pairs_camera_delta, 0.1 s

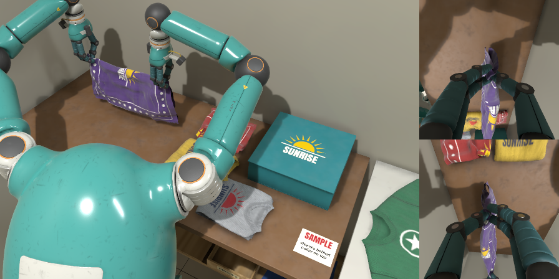R -146 -183 1211, -3 65 76, -47 66 -58, 0, tips 0 -8 146, 12 5 147, -12 4 147. L -418 -285 1324, 5 68 73, 49 -66 57, 0, tips 0 10 146, 12 -2 146, -12 -2 147. Base. Camera 897, 0 -74 -68

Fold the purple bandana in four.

R: position x=+0 y=+0 z=+0 thumb thumb_x=+0 thumb_y=+15 thumb_z=-7 index index_x=+0 index_y=-11 index_z=-5 middle middle_x=+0 middle_y=-13 middle_z=-6 | L: position x=+0 y=+0 z=+0 thumb thumb_x=+0 thumb_y=-14 thumb_z=-7 index index_x=+0 index_y=+11 index_z=-5 middle middle_x=+0 middle_y=+11 middle_z=-6
